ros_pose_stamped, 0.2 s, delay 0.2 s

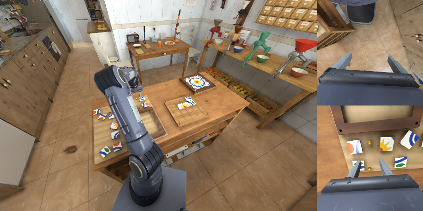R 286 -658 84, 0 0 -100, 82 58 0, 56. L 406 183 323, 0 0 -100, 0 100 0, 110. Base. Head -79 47. Camera -12 -79 667, 13 -67 -73, -98 -20 0
right_pose: {position: {x: 0.2861, y: -0.6581, z: 0.0845}, orientation: {x: -0.459, y: -0.888, z: 0.001, w: 0.001}}
right_gripper: {position: 0.0559}
left_pose: {position: {x: 0.4059, y: 0.1833, z: 0.3233}, orientation: {x: 0.000, y: -1.000, z: -0.001, w: 0.001}}
left_gripper: {position: 0.1100}
base: {forward: 0.0000, left: 0.0000, turn_left: 0.000}
head: {pan: -1.373, tilt: 0.820}

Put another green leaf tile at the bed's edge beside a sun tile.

right_pose: {position: {x: 0.3949, y: -0.6246, z: 0.0736}, orientation: {x: -0.452, y: -0.892, z: 0.001, w: 0.001}}
left_pose: {position: {x: 0.4060, y: 0.1833, z: 0.3232}, orientation: {x: 0.000, y: -1.000, z: 0.000, w: 0.001}}
base: {forward: -0.0001, left: 0.0000, turn_left: 0.000}
